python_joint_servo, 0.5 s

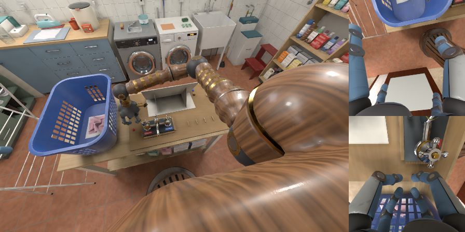R joints 24 76 -103 100 73 -76 -40, 612 35 923, 2 7 -100, -50 86 5, 40, tips 0 -29 179, 29 0 179, 0 30 178, -29 0 179. L joints 102 100 -66 132 114 -100 145, 385 480 1306, 0 0 -100, 34 -94 0, 195, tips 0 108 180, 139 0 164, 0 -106 180, -139 0 164. Torso joints 429. Base. Head -28 58. Camera 96 -29 1659, 46 -25 -85, -47 -88 0
right.servo_j([0.415, 1.325, -1.797, 1.752, 1.276, -1.324, -0.706])
right.gripper.move(0.040)
right.move_thumb(0.000, -0.029, 0.179)
right.move_index(0.029, 0.000, 0.179)
right.move_middle(0.000, 0.030, 0.178)
right.move_ring(-0.029, 0.000, 0.179)
left.servo_j([1.778, 1.749, -1.154, 2.310, 1.988, -1.743, 2.523])
left.gripper.move(0.195)
left.move_thumb(0.000, 0.108, 0.180)
left.move_index(0.139, 0.000, 0.164)
left.move_middle(0.000, -0.106, 0.180)
left.move_ring(-0.139, 0.000, 0.164)
torso.move(0.429)
base.move(0.000, 0.000, 0.000)
head.move(-0.489, 1.016)

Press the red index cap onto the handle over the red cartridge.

right.servo_j([0.417, 1.331, -1.789, 1.762, 1.282, -1.333, -0.702])
right.gripper.move(0.039)
right.move_thumb(0.000, -0.030, 0.179)
right.move_middle(0.000, 0.029, 0.179)
right.move_ring(-0.030, 0.000, 0.179)
left.servo_j([1.769, 1.755, -1.151, 2.312, 1.995, -1.740, 2.536])
left.gripper.move(0.187)
left.move_thumb(0.000, 0.099, 0.179)
left.move_index(0.146, 0.000, 0.157)
left.move_middle(0.000, -0.103, 0.179)
left.move_ring(-0.146, 0.000, 0.157)
